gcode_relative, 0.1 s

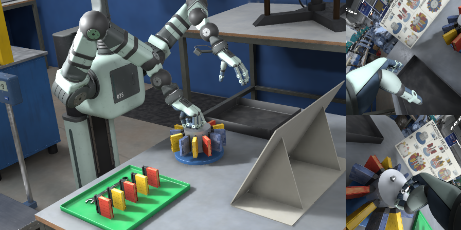R 456 -37 101, 0 0 -100, 99 16 0, 5, tips 15 27 90, 15 54 91, 5 36 62, -8 34 55. L 441 242 184, 0 1 -100, -100 4 0, 81, tips 13 10 103, 18 -89 104, 3 -89 105, -11 -90 102. Base. Camera 1416 -1276 784, -60 71 -37, 79 61 -9

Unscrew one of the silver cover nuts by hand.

T1 G91 G1 X0.0 Y0.0 Z0.0 A-0.1 B-0.2 C11.3 S0.0
T1 M100 (thumb) -0.1 1.0 -0.3
